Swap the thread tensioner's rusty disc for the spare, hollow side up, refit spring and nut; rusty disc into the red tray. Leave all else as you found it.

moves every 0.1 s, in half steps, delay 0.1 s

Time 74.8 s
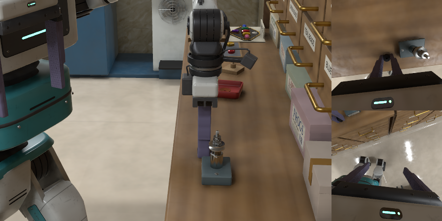C524 R445587461500600500450500413128e376516433 L520634502500600500493500400025e517549575

L500454500e491474505
L500426500e488464507
L502408496e485460502
L503404489
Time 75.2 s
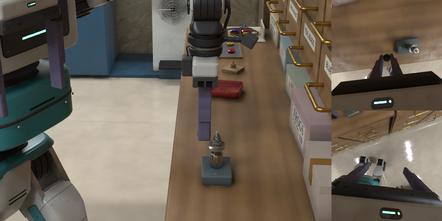C524 R445587461500600500450500413128e376516433 L521620502500600500493500400025e515542576

L505420466
L512448436
L515474418
L518494414
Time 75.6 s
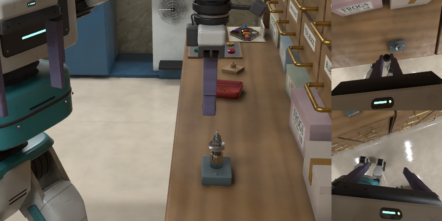C524 R445587461500600500450500413128e376516433 L523607490499600501493501400025e510540564

L515508432
L509518461
L504518483
L501510494
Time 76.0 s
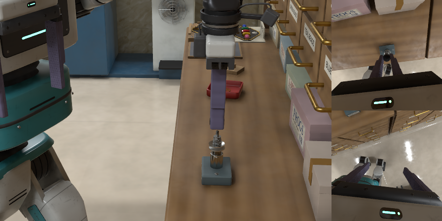C524 R445587461500600500450500413128e376516433 L525609480500600500493500400025e507545553

hold
hold
hold
L501506502
L501510502
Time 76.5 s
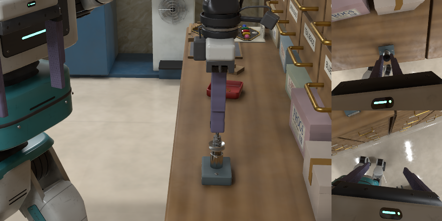C524 R445587461500600500450500413128e376516433 L525610480500600500493500400025e507545553

L500512500e500500500
L500512500e500498500
L500510500
L500510500
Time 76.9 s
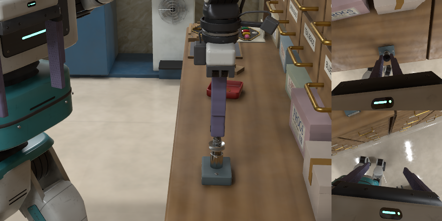C524 R445587461500600500450500413128e376516433 L525613480500600500493500400025e507545553

L500508500
hold
hold
L500504500500544500500
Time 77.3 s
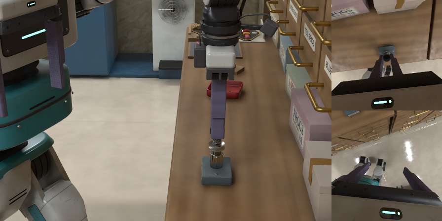C524 R445587461500600500450500413128e376516433 L525613480500600500493500400025e508545553

L500504500500586500500
L500504500500602500500e504510502
L500504500500604500500
L500504500500604500500
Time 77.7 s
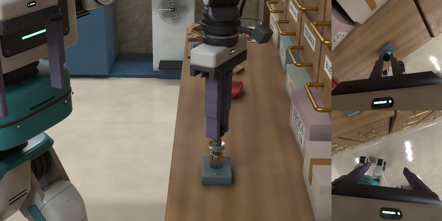C524 R445587461500600500450500413128e376516433 L525613480500600500430500428025e508548554

L500504500500604500500e504508502
L500504500500604500500
L500504500500604500500
L500504500500606500500e503508501
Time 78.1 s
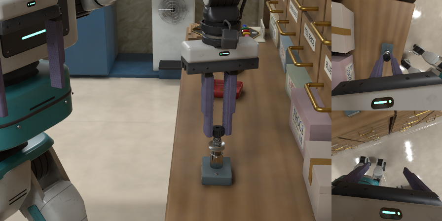C524 R445587461500600500450500413128e376516433 L525613480500600500400500497025e509550554

L500502500500606500500
L500502500500604500500
L500502500500604500500e503508501
L500502500500604500500
